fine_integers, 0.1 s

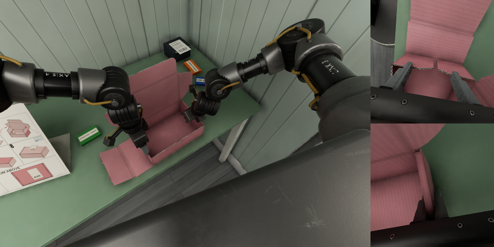R 531 -198 32, 44 12 -89, 26 -97 0, 10. L 445 34 86, 0 -1 -100, 97 25 0, 77. Base. Head -20 58. Camera 110 -23 687, 50 -18 -85, -35 -94 0
53081,-19832,3153,-29713,-3894,-7220,967,44500,3357,8613,19254,24806,-104,7718,0,0,0,-3543,10110

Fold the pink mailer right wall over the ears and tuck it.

53151,-19969,909,-29712,-3925,-7160,786,44427,3364,7496,19274,24822,36,7781,-1,0,2,-3517,10106
